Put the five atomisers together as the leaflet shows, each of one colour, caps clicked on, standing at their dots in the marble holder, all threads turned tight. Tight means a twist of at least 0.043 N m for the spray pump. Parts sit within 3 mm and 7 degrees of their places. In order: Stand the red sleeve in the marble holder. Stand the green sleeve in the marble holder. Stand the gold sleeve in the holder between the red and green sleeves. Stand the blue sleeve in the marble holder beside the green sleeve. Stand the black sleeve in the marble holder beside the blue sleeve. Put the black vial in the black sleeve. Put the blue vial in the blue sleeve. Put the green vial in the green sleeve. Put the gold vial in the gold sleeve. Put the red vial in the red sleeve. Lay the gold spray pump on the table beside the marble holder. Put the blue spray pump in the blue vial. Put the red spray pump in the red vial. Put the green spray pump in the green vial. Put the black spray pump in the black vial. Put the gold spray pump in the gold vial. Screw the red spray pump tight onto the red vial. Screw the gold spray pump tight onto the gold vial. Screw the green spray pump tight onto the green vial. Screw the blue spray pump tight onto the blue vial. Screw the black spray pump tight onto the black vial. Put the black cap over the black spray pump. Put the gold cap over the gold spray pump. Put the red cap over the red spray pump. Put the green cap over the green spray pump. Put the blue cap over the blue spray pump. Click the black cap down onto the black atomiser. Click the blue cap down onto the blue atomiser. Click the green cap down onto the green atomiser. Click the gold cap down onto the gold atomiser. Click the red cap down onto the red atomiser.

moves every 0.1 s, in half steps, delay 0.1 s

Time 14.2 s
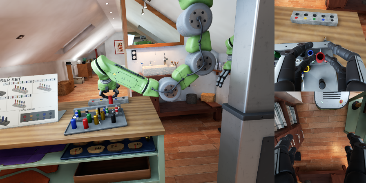C514 R644557488500600500400500498126t518426647i518574647m482574647r482426647e656521417 L453552465492569572599499512034t518525646i518475647m482483648r482518648e529539418

L426498590498474502500
L430498594498474502500
L435498598500474502500
L437498600502474502500
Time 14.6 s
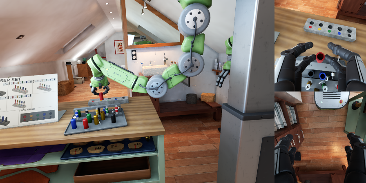C514 R643557488500600500400500498126t518426647i518574647m482574647r482426647e656521417 L436552485480570569596499529034t518525646i518475647m482483648r482518648e519536426

L439500598502474504500
L441500598502474504500
L444500591502478504500
L450502583502480504500
